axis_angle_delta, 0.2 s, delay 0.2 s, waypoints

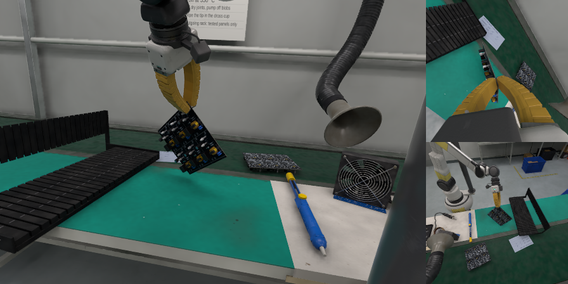R 382 424 219, 60 -3 -80, 70 -46 55, 0. Camera -120 290 282, 96 13 -26, 15 -99 6

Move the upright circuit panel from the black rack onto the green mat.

position: 1.9 -5.8 -1.0; rotation: -0.69 -0.24 -0.68 18.0; gripper: 0.0
